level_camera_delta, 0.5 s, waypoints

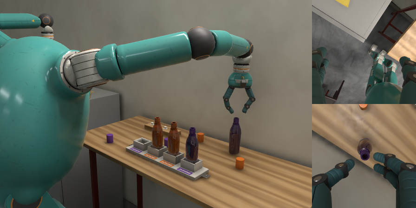R 321 313 1082, -1 100 1, -100 -1 8, 34, tips 0 -26 145, 12 25 147, -12 25 147. L -536 205 1443, -1 100 -1, 97 0 -25, 126, tips 0 75 145, 12 -74 147, -12 -74 147. Base. Camera 501, 0 26 97, 100 0 0

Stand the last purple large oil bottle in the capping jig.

R500517501500500499501t500500500i500500500m500500500 L500500500 B500500500
